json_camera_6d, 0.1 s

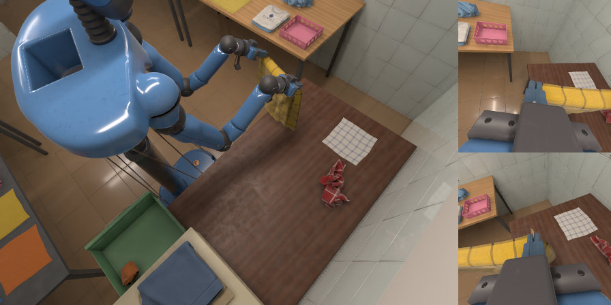R 315 -303 1065, 72 -17 67, 55 73 -40, 2. L 173 -491 1167, 79 -8 61, 45 75 -49, 2. Base. Camera 1232, -8 -42 -90
{"right": {"position": [0.315, -0.303, 1.065], "rotation": [0.426, -0.657, -0.622, 0.549, 0.734, -0.400], "gripper": 0.002}, "left": {"position": [0.173, -0.491, 1.167], "rotation": [0.420, -0.660, -0.623, 0.451, 0.747, -0.488], "gripper": 0.002}, "base": [0.000, 0.000, 0.000]}

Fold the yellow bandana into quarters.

{"right": {"position": [0.340, -0.295, 1.058], "rotation": [0.416, -0.683, -0.600, 0.592, 0.705, -0.391], "gripper": 0.003}, "left": {"position": [0.187, -0.477, 1.158], "rotation": [0.415, -0.681, -0.603, 0.430, 0.731, -0.530], "gripper": 0.005}, "base": [0.000, 0.000, 0.000]}
